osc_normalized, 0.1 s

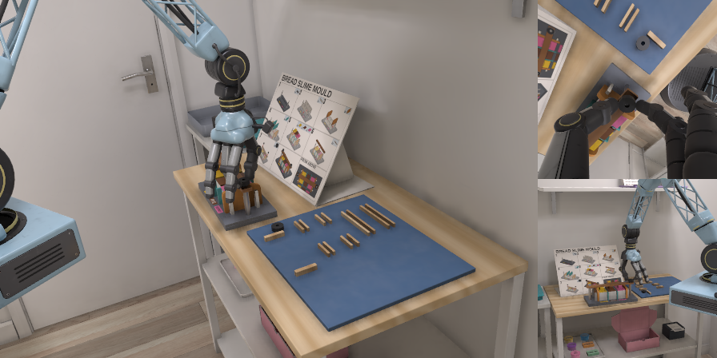R 633 -101 127, 0 0 -100, -100 -6 0, 28, tips 0 -27 176, 30 96 176, 0 24 178, -30 94 176. Camera -215 -858 633, 71 57 -42, 58 -81 -11

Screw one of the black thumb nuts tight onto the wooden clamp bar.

[0.000, 0.000, 0.000, -0.001, 0.000, 0.311, 0.51, 0.000, -0.018, -0.001, 0.000, 0.048, -0.026, 0.000, 0.019, 0.000, 0.000, 0.049, -0.026]
